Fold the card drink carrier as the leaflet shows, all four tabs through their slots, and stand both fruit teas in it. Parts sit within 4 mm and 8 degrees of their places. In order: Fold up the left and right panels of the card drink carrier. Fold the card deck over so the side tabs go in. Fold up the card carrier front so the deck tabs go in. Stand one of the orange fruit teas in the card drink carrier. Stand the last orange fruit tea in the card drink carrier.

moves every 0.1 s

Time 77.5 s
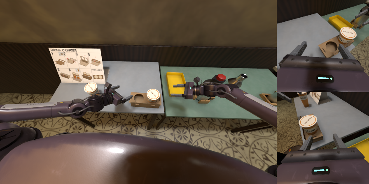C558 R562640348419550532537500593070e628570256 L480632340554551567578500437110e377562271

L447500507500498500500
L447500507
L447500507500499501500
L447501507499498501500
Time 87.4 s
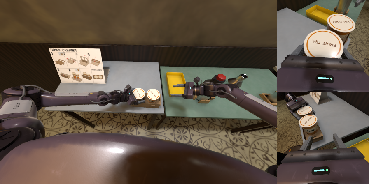C558 R562640347419550532537500593070e628570255 L507656346574554540547500412103e395578293

L486484492
L479478489
L475474487
L474471486
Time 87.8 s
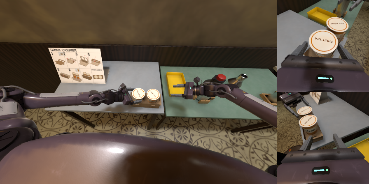C558 R562640347419550532537500593070e628570255 L498647341574554540547500412103e387571286

L474469486
L477470488
L480472489
L483476490
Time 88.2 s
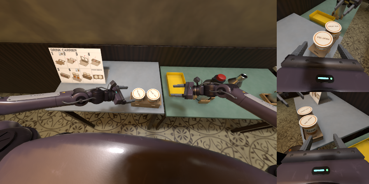C558 R562640348419550532537500593070e628570256 L488633336574554540547500412103e378561274

L486480491
L488483493
L491487495
L495493497
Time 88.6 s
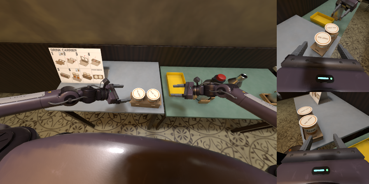C558 R562640348419550532537500593070e628570256 L483626333574554540547500412103e375555266

hold
hold
hold
hold
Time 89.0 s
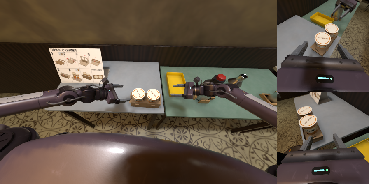C558 R562640348419550532537500593070e628570256 L482626333575554540547500412103e375555266

hold
R500499499
L500500498
hold
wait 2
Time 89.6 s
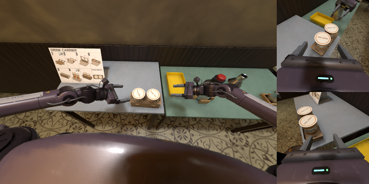C558 R562640348419550532537500593070e628570256 L483626333574554540547500412103e375555266

hold
hold
hold
hold
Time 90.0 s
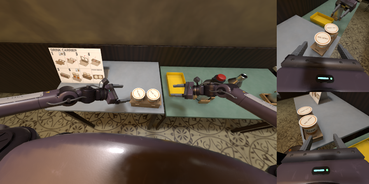C558 R562640348419550532537500593070e628570256 L483626333574554540547500412103e375555266

done
